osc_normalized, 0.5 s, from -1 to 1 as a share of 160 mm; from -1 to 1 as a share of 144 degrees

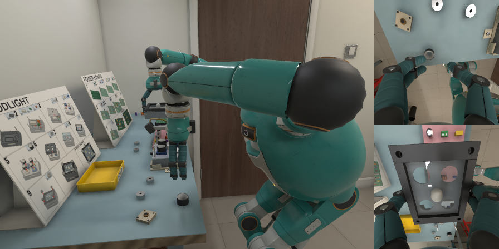R 505 -195 160, -3 0 -100, -100 -1 3, 105, tips 0 -62 146, 12 60 147, -12 60 147. L 427 258 92, 0 -5 -100, -15 -99 5, 43, tips 0 31 145, 12 -29 146, -12 -29 146. Base. Camera 437 776 365, -6 -96 -28, -100 7 -3

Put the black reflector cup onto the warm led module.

[0.000, 0.000, 0.000, 0.000, 0.000, 0.000, -0.43, 0.000, 0.000, 0.000, 0.000, 0.000, 0.000, 0.000, 0.000, 0.000, -0.010, 0.100, -0.168, 0.013, 0.000, -0.010, 0.31, 0.000, 0.000, 0.000, 0.000, 0.000, 0.000, 0.000, 0.000, 0.000, 0.000, 0.000, 0.000]
